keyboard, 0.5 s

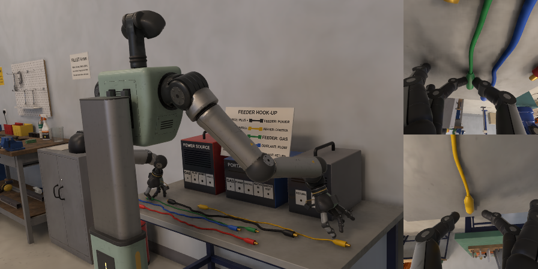R 469 626 1394, 30 91 -29, 70 -1 71, 42, tips 0 -31 145, 23 103 129, 0 29 147, -23 103 129. L -325 659 2070, -32 90 30, -67 2 -74, 6, tips 0 11 142, 23 -80 144, 0 -12 144, -23 -79 145. Base. Camera 680, -1 16 99, 100 7 0

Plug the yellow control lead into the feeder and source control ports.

R> w1 L> a2 r7 w2 i1 z3 thumb 0 21 11 index 0 -2 -1 middle 0 -33 19
